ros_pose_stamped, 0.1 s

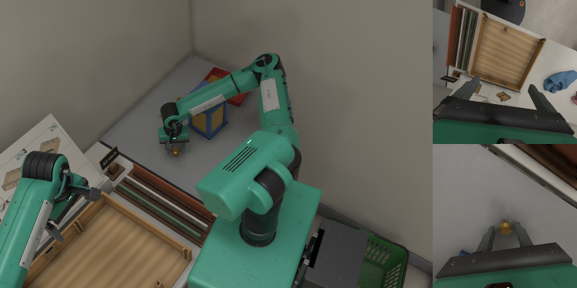R 511 -416 33, 0 0 -100, 87 49 0, 46. L 489 108 414, 0 0 -100, 0 100 0, 110. Base. Camera -16 390 1316, 24 -56 -79, -91 -41 1
right_pose: {position: {x: 0.5108, y: -0.4156, z: 0.0329}, orientation: {x: 0.504, y: 0.864, z: -0.001, w: 0.000}}
right_gripper: {position: 0.0462}
left_pose: {position: {x: 0.4892, y: 0.1084, z: 0.4138}, orientation: {x: 0.000, y: -1.000, z: -0.001, w: 0.001}}
left_gripper: {position: 0.1100}
base: {forward: 0.0000, left: 0.0000, turn_left: 0.000}

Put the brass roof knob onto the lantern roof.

right_pose: {position: {x: 0.5108, y: -0.4153, z: 0.0229}, orientation: {x: 0.505, y: 0.863, z: -0.004, w: 0.003}}
left_pose: {position: {x: 0.4890, y: 0.1084, z: 0.4139}, orientation: {x: 0.000, y: -1.000, z: 0.000, w: 0.000}}
base: {forward: 0.0001, left: 0.0000, turn_left: 0.000}
